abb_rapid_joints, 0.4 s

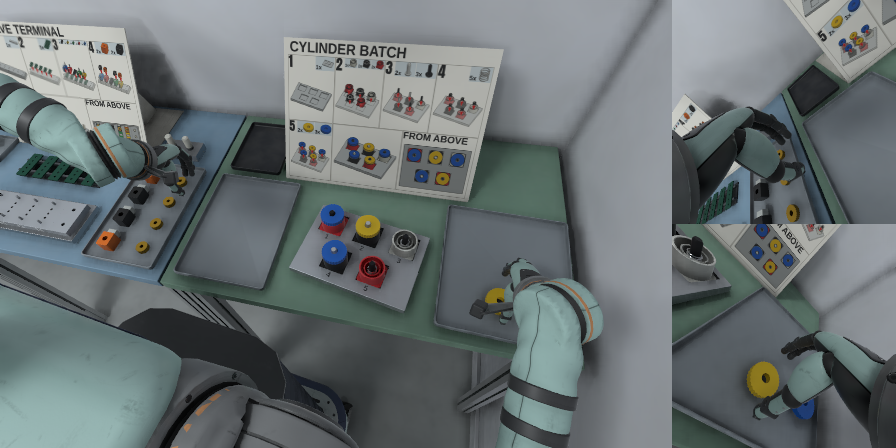R joints -6 40 23 117 72 -92 30, 382 -454 48, 0 0 -100, 100 -4 0, 76, tips 12 -5 104, 20 83 106, 6 84 105. L joints 100 65 -106 138 75 -93 148, 403 180 131, 0 0 -100, -96 -27 0, 36, tips 13 -15 104, 20 -64 105, 6 -64 105. Torso joints 283. Base. Camera 74 -296 661, 50 24 -83, 32 -94 -8
T_ROB_R: MoveAbsJ [-5.7,39.9,22.6,116.8,72.0,-92.1,29.7], vmax, fine, tool0;
T_ROB_R: g_MoveTo 76.3;
T_ROB_R: Set_thumb [12.2,-5.3,104.3];
T_ROB_R: Set_index [20.1,83.4,105.6];
T_ROB_R: Set_middle [5.9,83.9,104.9];
T_ROB_L: MoveAbsJ [100.2,65.1,-105.6,138.2,75.1,-93.4,148.4], vmax, fine, tool0;
T_ROB_L: g_MoveTo 36.2;
T_ROB_L: Set_thumb [12.7,-15.0,104.2];
T_ROB_L: Set_index [19.9,-63.8,105.1];
T_ROB_L: Set_middle [5.8,-63.8,105.1];
Set_torso [283.0];
Set_base [0.0,0.0,0.0];

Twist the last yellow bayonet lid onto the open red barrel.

T_ROB_R: MoveAbsJ [-6.2,37.3,21.1,115.0,68.3,-88.5,26.4], vmax, fine, tool0;
T_ROB_R: g_MoveTo 45.2;
T_ROB_R: Set_thumb [12.4,12.2,104.6];
T_ROB_R: Set_index [20.0,68.1,105.7];
T_ROB_R: Set_middle [5.8,66.3,105.9];
T_ROB_L: g_MoveTo 36.4;
T_ROB_L: Set_thumb [12.8,-14.7,104.2];
T_ROB_L: Set_index [19.8,-63.3,105.0];
T_ROB_L: Set_middle [5.8,-63.9,105.1];
Set_base [0.1,0.0,0.0];
